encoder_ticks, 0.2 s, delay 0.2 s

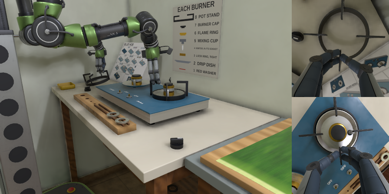R joints 28 -14 114 27 -79 114, 391 -352 946, -2 -17 -98, -81 -57 12, 2, tips 0 -10 144, 12 9 146, -12 9 146. L joints 0 -3 98 -22 -61 -143, 506 257 916, 1 -1 -100, 85 53 0, 0, tips 0 7 144, 12 -8 147, -12 -7 146. Torso joints 782. Base. Camera -264 -991 1131, 65 71 -27, 73 -69 -3
2361,1888,3347,2353,1147,3344,2,0,-10,144,12,9,146,-12,9,146,2049,2015,3162,1794,1352,421,0,0,7,144,12,-8,147,-12,-7,146,782,0,0,2048

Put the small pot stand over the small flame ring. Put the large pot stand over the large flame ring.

2365,1891,3386,2351,1109,3358,17,0,-17,145,12,17,146,-12,17,146,1941,2034,3301,1756,1162,453,1,0,-25,121,12,23,127,-12,21,129,782,0,0,2048
